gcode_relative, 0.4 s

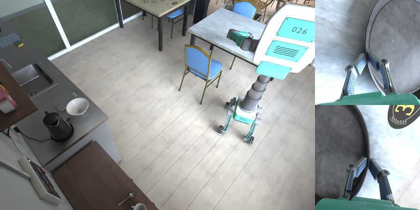R 663 -167 791, 37 36 -85, -8 -90 -42, 5. L 663 174 792, 38 -37 -85, 7 -90 43, 5. Base. Camera -1733 415 2305, 55 26 -80, 41 -91 -1

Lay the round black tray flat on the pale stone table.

T1 G91 G1 X0.2 Y0.3 Z-9.1 A0.0 B0.0 C0.0 S0.0
T2 G91 G1 X-0.8 Y0.0 Z-9.0 A0.0 B0.0 C0.0 S0.5
